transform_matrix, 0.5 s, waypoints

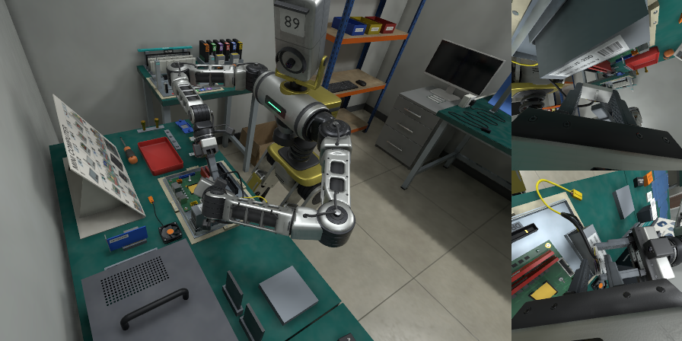R 356 61 147, 5 70 -71, 22 69 69, 28. L 368 85 132, -38 -77 -51, 70 -60 38, 51. Base. Camera 677 675 777, -47 -60 -64, -84 52 13
right matrix: -0.975 0.215 0.045 0.356 0.185 0.689 0.700 0.061 0.120 0.692 -0.712 0.147; gripper: 0.028
left matrix: 0.603 0.700 -0.382 0.368 0.212 -0.602 -0.769 0.085 -0.769 0.383 -0.512 0.132; gripper: 0.051
base: 0.000 0.000 0.000

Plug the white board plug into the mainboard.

right matrix: -0.974 0.221 0.041 0.356 0.186 0.693 0.696 0.067 0.126 0.686 -0.717 0.140; gripper: 0.000
left matrix: 0.602 0.701 -0.382 0.368 0.212 -0.601 -0.770 0.085 -0.770 0.383 -0.511 0.132; gripper: 0.041
